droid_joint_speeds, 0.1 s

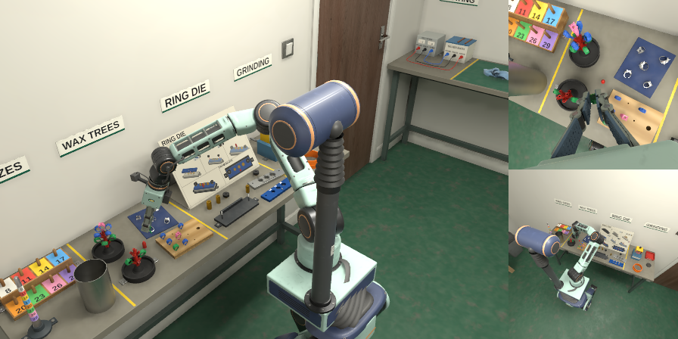R joints 22 50 75 100 117 -54 33, 544 285 138, 27 22 -94, 61 -79 -1, 13. Torso joints 289. Base. Camera -562 857 1135, 59 -59 -55, -72 -69 -3

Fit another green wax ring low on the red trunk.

[-0.87, 0.01, -0.37, -0.86, 0.39, -0.81, 0.87, 0.92, 0.000, 0.000, 0.000, 0.00]
